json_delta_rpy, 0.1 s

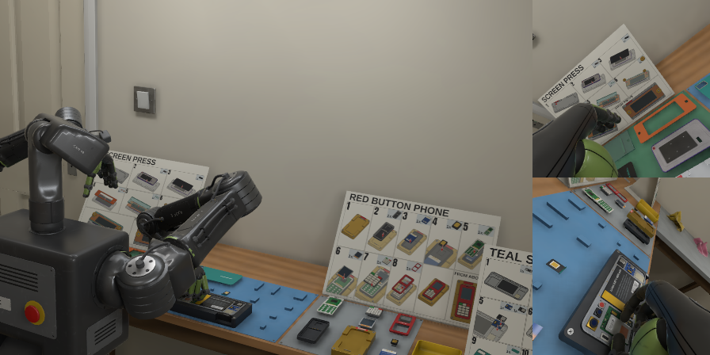R 400 -99 22, -2 0 -100, -2 -100 0, 7, tips 18 31 107, 18 62 108, 6 45 65, -10 41 58, -22 41 52. L 472 236 246, 0 0 -100, -100 0 0, 96, tips 15 12 123, 21 -106 124, 4 -106 125, -13 -107 122, -28 -104 102. Base. Camera -855 -837 726, 89 39 -25, 41 -91 6

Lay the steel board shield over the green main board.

{"right": {"grip": 0.14, "thumb": {"thumb_x": 0.1, "thumb_y": -3.0, "thumb_z": 1.0}, "index": {"index_x": -0.1, "index_y": 2.1, "index_z": 0.1}}}
